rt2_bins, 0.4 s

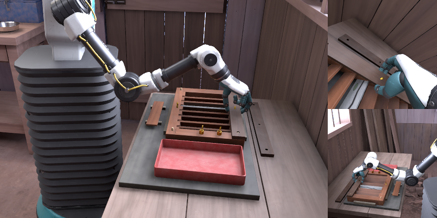R 607 -319 71, 3 0 -100, 98 -22 3, 35, tips 15 20 124, 24 70 125, 6 69 125, -10 40 61, -21 40 55. Base. Camera 247 -1334 603, 9 88 -46, 100 -9 1

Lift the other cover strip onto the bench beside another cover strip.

0 128 127 130 128 128 128 202 127 129 128 128 128 128 128 128 128 128 128 126 127 129 126 128 128 128
